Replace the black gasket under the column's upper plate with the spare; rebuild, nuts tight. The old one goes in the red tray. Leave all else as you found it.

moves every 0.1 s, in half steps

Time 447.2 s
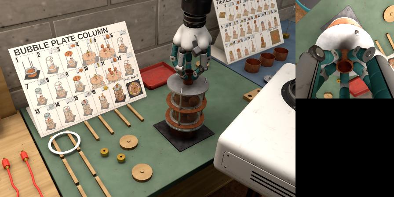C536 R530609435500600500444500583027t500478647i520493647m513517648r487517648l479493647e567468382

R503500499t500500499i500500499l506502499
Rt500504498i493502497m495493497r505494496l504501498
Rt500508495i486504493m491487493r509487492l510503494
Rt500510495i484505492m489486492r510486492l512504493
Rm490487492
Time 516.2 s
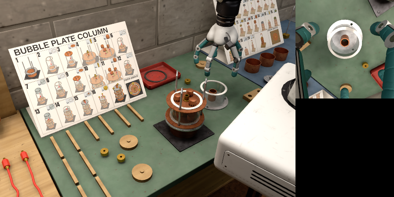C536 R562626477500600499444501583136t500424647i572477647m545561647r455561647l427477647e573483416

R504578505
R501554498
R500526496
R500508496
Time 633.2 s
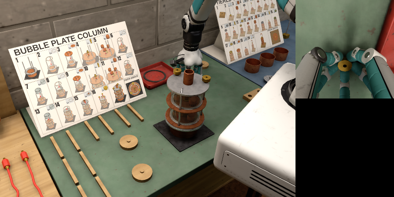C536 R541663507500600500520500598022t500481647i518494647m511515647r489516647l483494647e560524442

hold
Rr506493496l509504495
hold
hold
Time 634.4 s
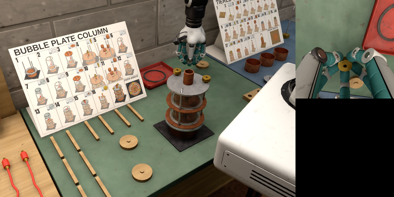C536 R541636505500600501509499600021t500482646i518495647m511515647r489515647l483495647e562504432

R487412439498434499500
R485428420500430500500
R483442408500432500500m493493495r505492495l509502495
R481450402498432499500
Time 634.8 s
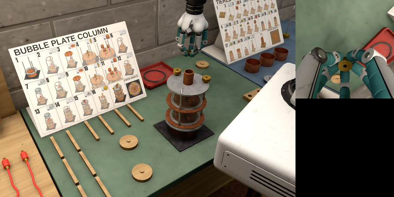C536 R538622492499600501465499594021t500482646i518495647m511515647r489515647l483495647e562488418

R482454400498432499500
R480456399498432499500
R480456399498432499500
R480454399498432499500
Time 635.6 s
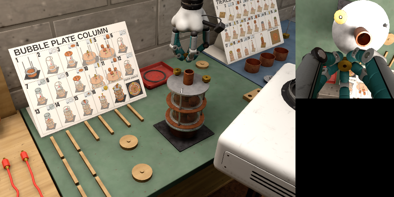C536 R529601445500600501401500510021t500482647i518495647m510515646r489515646l483494647e569468383

R480470399499434502500
R481490402500434500500i490501495m495492495r506494496l509504495
R487524426498442499500
R492554455497456501500
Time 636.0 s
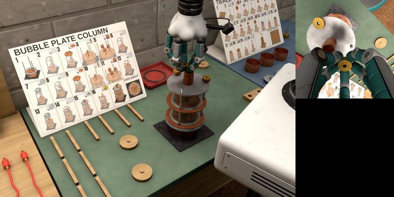C536 R525598427500600502406500467021t500482647i517494646m511515646r489515646l483494647e573465371

R496556482497476501500
R498538495
R500518500
R503504499t500506497i492502496m494494496r504494497l508502496
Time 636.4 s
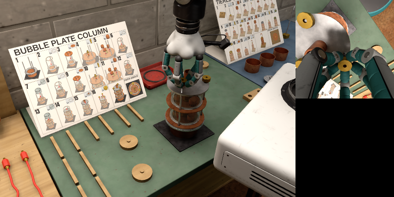C536 R524609423500600500412500453021t500482647i517494646m511515646r489515646l483495647e568467376

Rt500505498i493502497m495496497r503495498l506502497
hold
Rl507502497
Rm496495497r504495497
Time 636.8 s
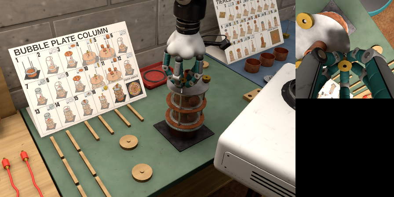C536 R524608423500600500412500453021t500482647i517494647m511515646r489515647l483494647e568467376

hold
hold
R504498502
hold
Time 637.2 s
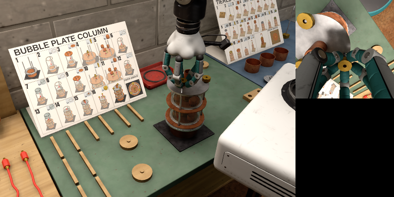C536 R524608423500600500412500453021t500482647i518494647m511515646r489515647l483494647e568467376

hold
hold
R502502501
R502506501
R503510499500498500500
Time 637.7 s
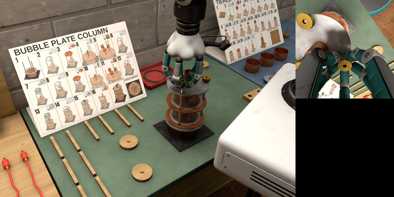C536 R524609423500600500412500453021t500482647i518494647m511515646r489515647l483494647e568467377

R503510499
R503510499
R503510499
R503510499
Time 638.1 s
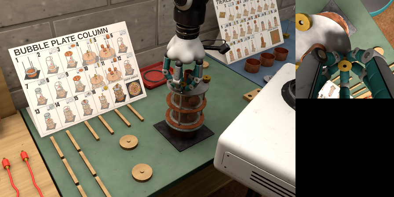C536 R524612423500600500412500453021t500482647i518494647m511515646r489515647l483494647e566467379

R502510501
R502510501
R502508501
R503498499
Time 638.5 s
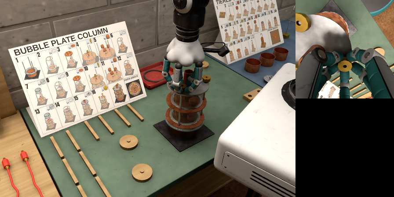C536 R524614423500600500412500453021t500482647i518494647m511515646r489515647l483494647e565468380

Rt500506497i491501496m496494497r505494497l508503496
hold
Ri492501496
Rr505494496
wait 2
Rt500503498i496501498m498497498r502497498l504502498
Rt500499500i500500501m500501500r500500501l499500500
R502498501i501500500
Rt500499500m501501500r500501500
Rt500499500i501499499r500501499l499500500
Rt500498500i501499500m501501500r499502499l498499500
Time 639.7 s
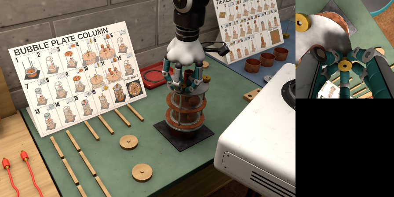C536 R524613423500600500412500453024t500480647i519494647m512517647r488516647l481494647e565468380

R503494499t500497500i504498500m502503500r498503500l497499500
R503484499i503499500m502502500r498502500
R503480499m501501500r499501500l498499500
R503478499
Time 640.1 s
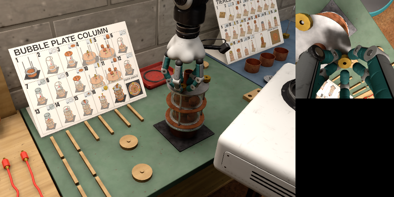C536 R524611423500600500412500453030t500477647i522493647m514519647r486519647l479493647e567467378

R502484501
R502492501
hold
hold
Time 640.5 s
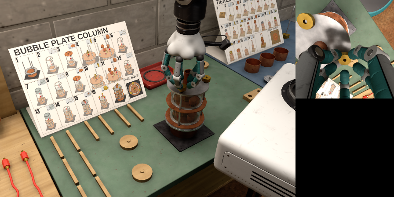C536 R524609423500600500412500453030t500477647i522493647m514519647r486519647l478493647e568467376

R502500501500496500500t500501500i499500500l502501499
R502500501500472500500t500504500i496501500m498497500r503497500l505502499
R501500498500444500500t500505500i493502500m497496500r505494500l506502500
R501500498500432500500t500505500i495502500m497496500r503495500l505502500
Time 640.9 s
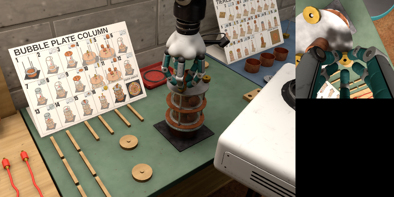C536 R524609423500600500420500440027t500479647i521493647m513518647r487518647l481494647e568467377

R503500499500430500500t500505500i494502500m497495500r503495500l505502500
R502498501500430500500t500505500i495502500m497495500r503496500l505502500
R502498501500430500500t500502499i497501499m498498499r502498499l503501499
R502500501500430500500t500505497i492503496m495494496r505493496l508502496
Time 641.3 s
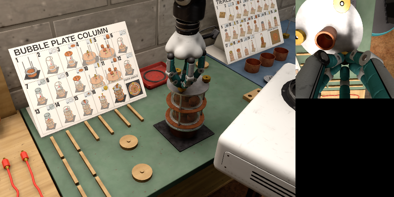C536 R524609423500600500468500405013t500486647i514496647m509512647r492512647l487496647e568467377

R503500499500432500500t500501499i498501499m499499499r501498499l502500499
R503498499500432500500t500503499i495502498m497496498r503496498l505501498
R503498499500430500500i497501499l503501499
R502498501500430500500
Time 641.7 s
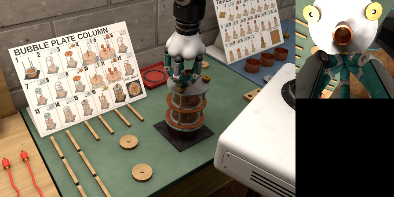C536 R524609423500600500513500401008t500488646i511497646m507510645r493509646l489496646e568467377

R502500501500436500500
R502500501500460500500t500499501i502499501m501501501r499501501l498500501
hold
R503498499499498502500
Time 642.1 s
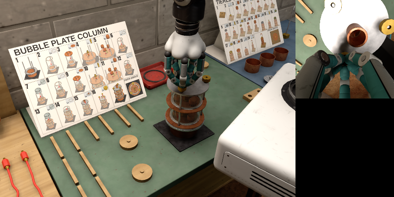C536 R524609423501600500549500413009t500487646i511496646m508510646r493510646l489496646e567467377

hold
hold
R502508501
R502514501500508500500
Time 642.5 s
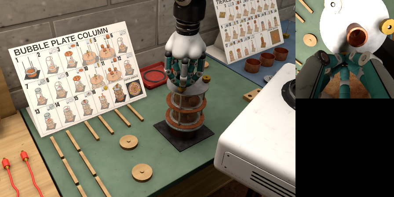C536 R524609423500600500549500413011t500486647i512496647m508511646r493510647l488496647e567467377

R502512501500544500500
R503510499500584500500
R503510499500602500500m499500501
R503510499498606499500
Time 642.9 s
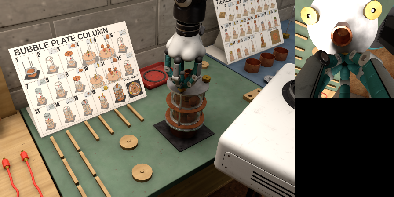C536 R524610423500600500500500400010t500487647i512496646m508510646r493510646l488496646e567467377

R503510499498606499500l500499501
R502510501501606498500i500501501
R503510499501606498500
R503510499500606500500
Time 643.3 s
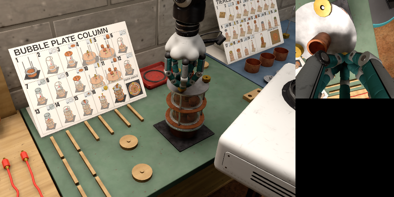C536 R524610423500600501429500430010t500486647i512495647m508510647r493510646l488496647e567467377

R503512499500606500500
R503512499500606500500i501501500
R503512499498606499500l500499500
R503512499498606499500
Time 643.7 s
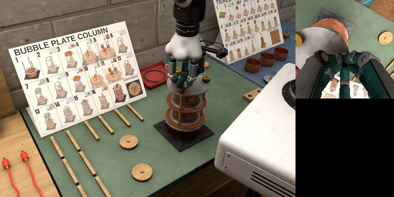C536 R524610423500600501400500492010t500486647i512495647m508510647r493510647l488496647e567467377

R503512499500606500500
R503510499500606500500
R503510499498606499500t500501500i501502501m499502501
R503510499498608499500
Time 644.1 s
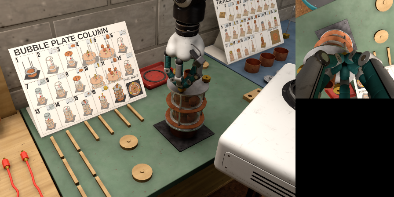C536 R524610423500600500431500572010t500486647i512495646m508509646r492510646l488496647e567467378

R503510499500608500500i502502501
R503510499500606500500r500501500
R503510499500606500500
R503510499500606500500i503502500m500502500
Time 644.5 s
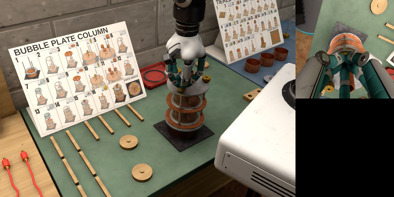C536 R524610423500600501504499600010t500487647i511496646m507510647r492511646l487496647e567467378

R503510499500606500500i503503500l501500500
R503510499500606500500i503502501m500502501
R503510499500606500500
R502510501499606502500r500499501
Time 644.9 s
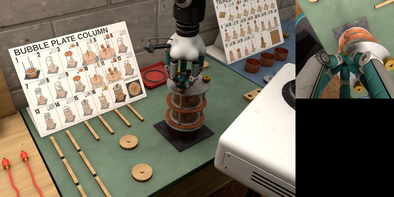C536 R524610423500600501574499568010t500487647i512497646m508510646r493511646l488496646e567467378

R502510501499606502500
R502510501500606500500
R502510501500606500500
R500510500500606500500
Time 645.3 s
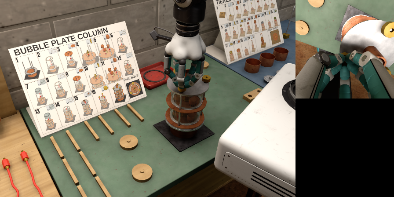C536 R524610423500600500600500495009t500487647i513497647m508510647r493510647l488496647e567467378

R502512501500606500500
R502512501500578500500i501501501
R502510501500536500500
R502510501500510500500i501500501
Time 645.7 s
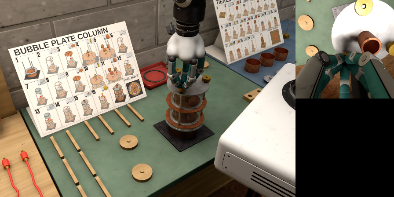C536 R524610423500600500583500445010t500487647i513497647m508510647r493510647l488496647e567467378

Rm500501500
hold
R502506501r499500500
R502498501
R502494501500472500500
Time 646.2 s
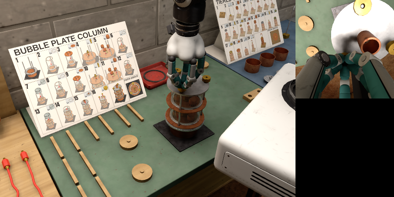C536 R524610423500600500582500443010t500487647i513497647m508511647r492511647l488496647e567467377

R503494499500430500500m500499500
R503496499500404500500i499500500
R503498499500398500500i499499499
R502500501499396502500r501500500
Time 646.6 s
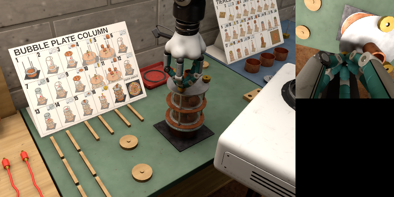C536 R524609423501600500600499503010t500487647i513496647m508511647r492511647l488496647e568467377

R502500501499394502500
R502500501500396500500
R502498501500396500500
R502498501500396500500
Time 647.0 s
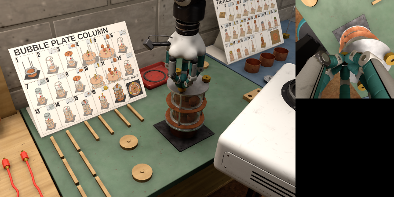C536 R524609423500600500567500574010t500487647i513496647m508510647r493511647l488496647e568467377

R503500499500396500500
R503500499500394500500
R502500501498394499500
R502498501498396499500
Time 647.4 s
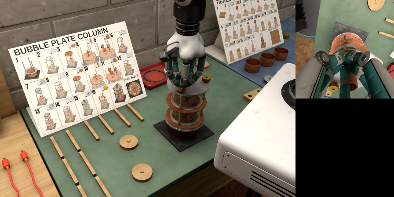C536 R524609423500600500494500600010t500487647i513496647m508510647r493511647l488496647e567467377

R502500501499396502500
R503500499499396502500
R503500499500396500500
R503498499500396500500
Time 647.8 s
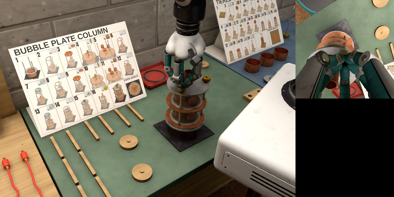C536 R524609423500600500425500566010t500487647i513496647m508510647r493511647l488496647e567467377

R502498501500396500500
R502498501500394500500
R502500501500394500500
R503500499500396500500
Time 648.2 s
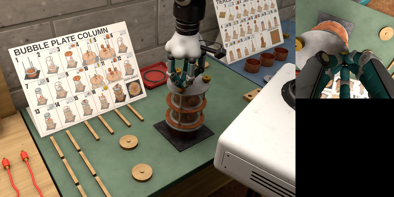C536 R524609423500600500400500493010t500487647i513496647m508510647r493511647l488496647e567467377

R503500499500396500500
R503498499500396500500
R502498501500396500500
R502498501500396500500
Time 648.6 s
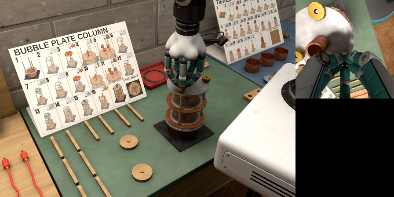C536 R524609423500600500435500424010t500487647i513496647m508510647r493511647l488496647e568467377

R502500501500396500500
R503500499500394500500
R503498499500394500500
R503498499499396502500
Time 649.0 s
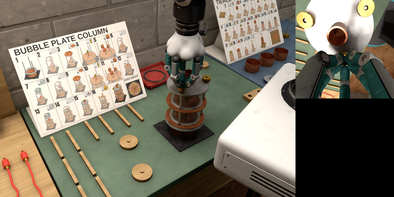C536 R524609423500600500509500400010t500487647i513496647m508510647r493511647l488496647e567467377

R502502501499410502500
R502510501500448500500
R502514501500496500500
R503512499500550500500
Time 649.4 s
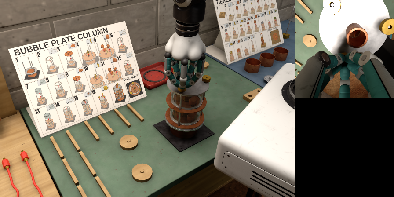C536 R524610423500600500546500411010t500487647i513495647m508510647r493511647l488496647e567467378

R502510501500590500500i500501500
R502510501500606500500r499500500
R502510501500608500500m499501500l499500500
R503510499500606500500i499501500
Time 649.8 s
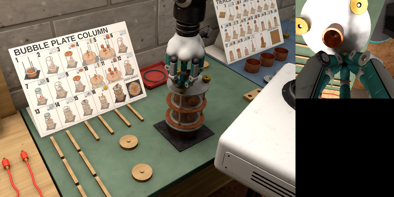C536 R524610423500600500486500401010t500487647i513495646m508510647r493511646l488496647e567467378

R503510499500606500500
R502510501500608500500
R502510501500608500500
R502510501500608500500i500502501
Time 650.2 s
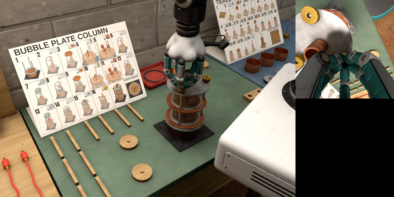C536 R524610423500600500420500440010t500487647i512495646m508510646r492511646l487496646e567467378

R502510501498608499500
R502510501498608499500l500500501
R502510501500606500500
R502510501500606500500r500499500
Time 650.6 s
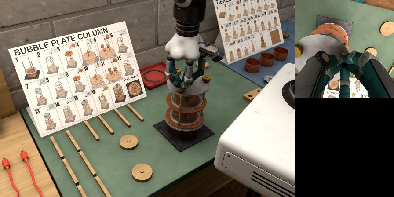C536 R524610423500600500401500515010t500487647i512496647m507511646r492511646l487496647e567467378

R502512501500608500500
R502512501500608500500l500499500
R502512501500606500500i501502500
R502512501500608500500r500498500
